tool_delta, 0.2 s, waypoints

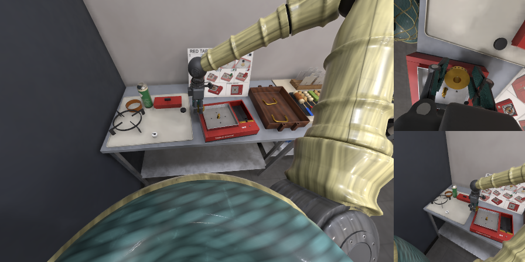R 3 518 565, -1 100 1, -11 -1 99, 55. Head -17 53. Camera 655, 0 80 61, 100 0 0

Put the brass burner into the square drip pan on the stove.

R438490493500499504490
